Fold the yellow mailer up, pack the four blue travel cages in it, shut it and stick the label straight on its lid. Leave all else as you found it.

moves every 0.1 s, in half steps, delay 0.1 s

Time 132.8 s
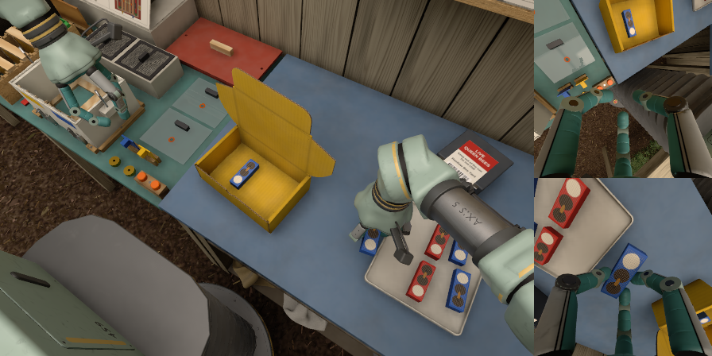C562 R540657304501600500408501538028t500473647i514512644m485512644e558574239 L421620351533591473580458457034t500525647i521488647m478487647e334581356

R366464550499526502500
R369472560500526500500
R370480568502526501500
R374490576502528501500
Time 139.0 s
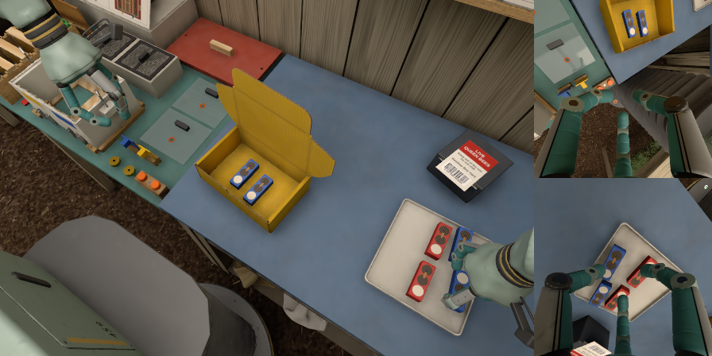C562 R582659275499600500410499544057t500463646i531518647m469518646e561579211 L422620351533591473580458457034t500525647i521488647m478487647e334581356

hold
hold
hold
hold
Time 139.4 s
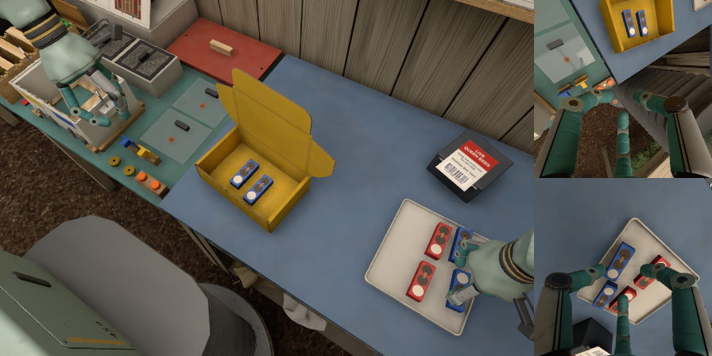C562 R584662276500600500410500544057t500463646i531518647m469518646e561580213 L421620351533591473580458457034t500525647i521488647m478487647e334581356

hold
hold
R497496500
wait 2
R498518499 L498498499
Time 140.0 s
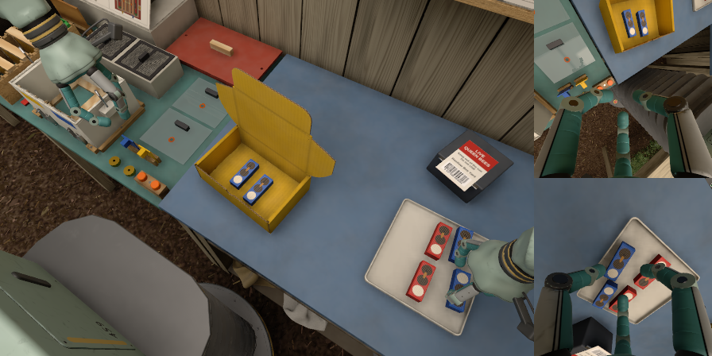C562 R584662277500600500410500544057t500463646i531518647m469518646e561580213 L422620351533591473580458457034t500525647i521488647m478487647e334581356

R501538498
R502556497
R502558497
R501552496
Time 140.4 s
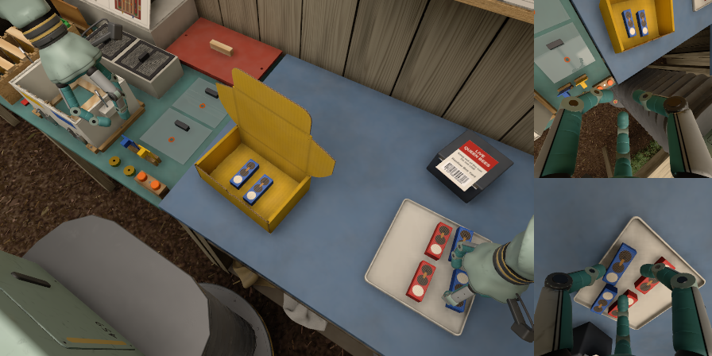C562 R585667277500600500410500544057t500463646i531518647m469518646e561583214 L422620351533591473580458457034t500525647i521488647m478487647e334581356

R500542497
R500524497
hold
R497508498t500503501i496497500m504498500
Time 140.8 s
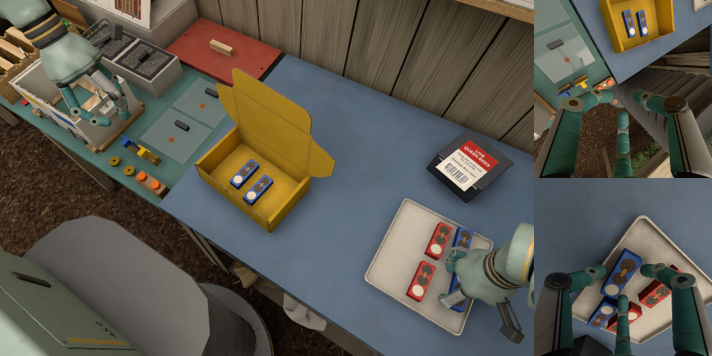C562 R585674277500600500410500544056t500464646i531518647m469518646e562586216 L421620351533591473580458457034t500525647i521488647m478487647e334581356

hold
R497508498i496497500m504498500
Rt500504501i496498500m504498500
Ri496498500m504498500
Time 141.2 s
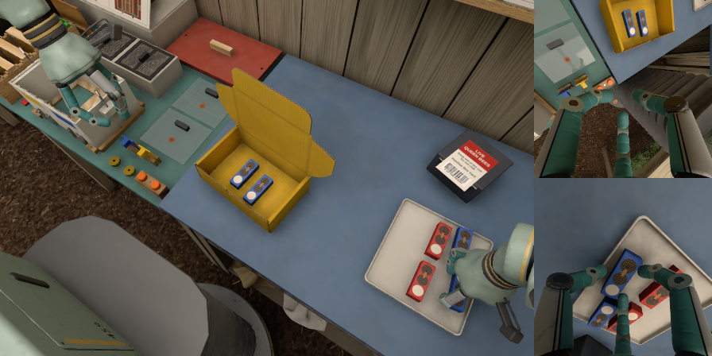C562 R585674276501600500410501544050t500465646i528516647m472516646e562586216 L421620351533591473580458457034t500525647i521488647m478487647e334581356

Rt500504500i496498500m504498500
Rt500505500i496498500m504498500
Ri496498500m504498500
Rt500505500i496498500m504498500
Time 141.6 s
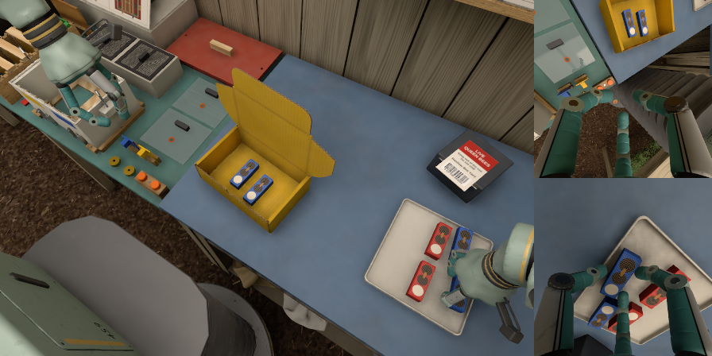C562 R585674276502600500410502544043t500466647i524514647m476514646e562586216 L421620351533591473580458457034t500525647i521488647m478487647e334581356

Rt500505500i496498500m504497500
Ri496497500m504497500
Rt500506500i496497500m504497500
Ri496497500m504498500
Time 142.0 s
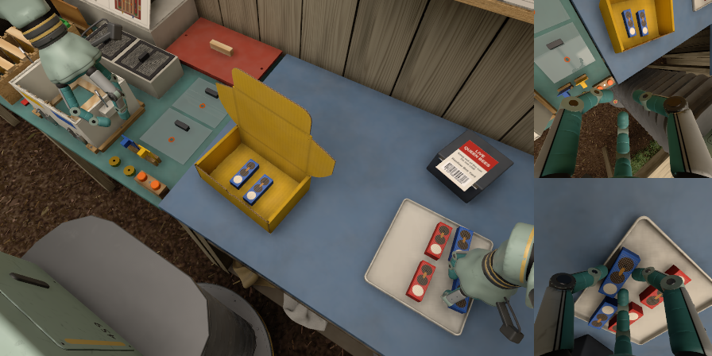C562 R586674276502600500410502544036t500467647i519511647m481511646e562586216 L421620351533591473580458457034t500525647i521488647m478487647e334581356

Ri495498500m504498500
Rt500501499i495497500m504498500
Ri500500499m504497500
Ri501500500m504497500
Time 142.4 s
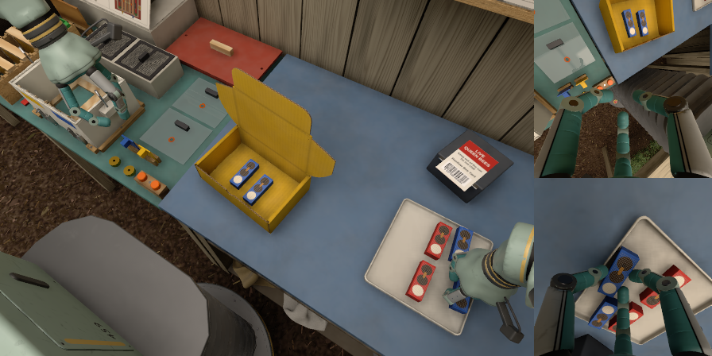C562 R585674277502600500410502544030t500467647i515509647m485509647e562586216 L421620351533591473580458457034t500525647i521488647m478487647e334581356

Rt500500501m505497500
Rt500499500m505497499
Rm505496499
Rm505496499
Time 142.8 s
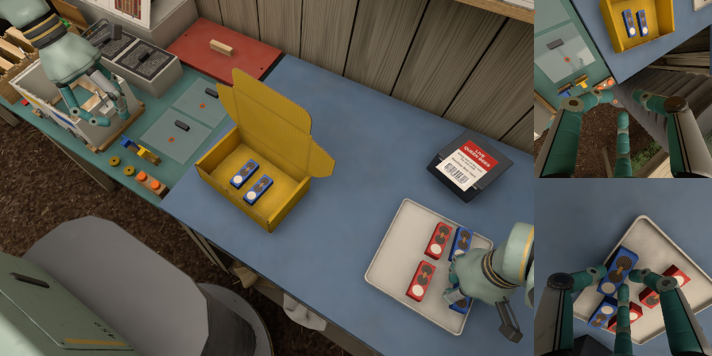C562 R585674277502600500410501544028t500465646i516509647m489507647e562586216 L421620351533591473580458457034t500525647i521488647m478487647e334581356

Rt500499501m505496500
Rt500498501m505496500
Rt500500501i497498499m502498498
Rt500503500i493496497m506496495
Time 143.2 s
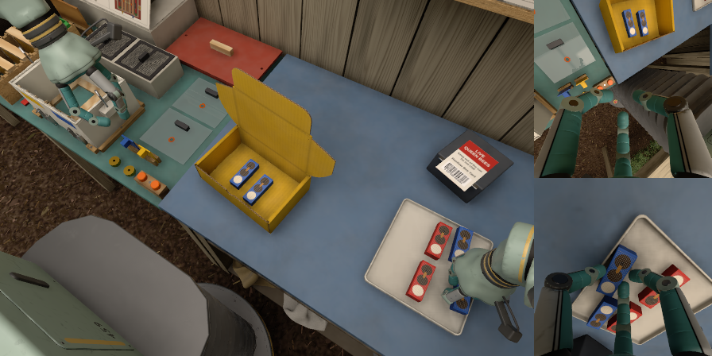C562 R585674277501600500410501544026t500464646i516509647m493505648e562586216 L421620351533591473580458457034t500525647i521488647m478487647e334581356

Rt500507499i490494495m509493493
Rt500508498i490494494m510492493
Rt500508498i493496496
hold
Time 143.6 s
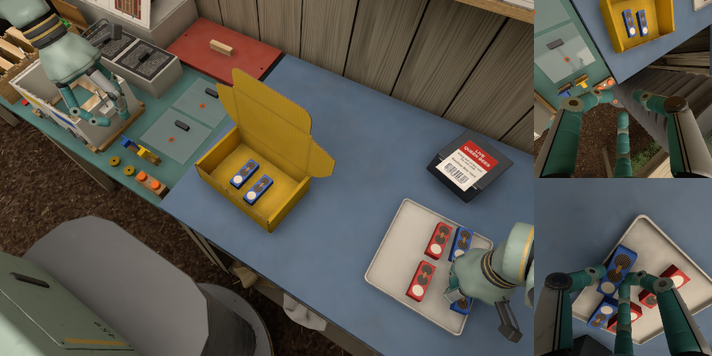C562 R585674277501600500410501544019t500465646i509505644m496505645e562586216 L421620351533591473580458457034t500525647i521488647m478487647e334581356

Rt500508499
hold
hold
R487478500
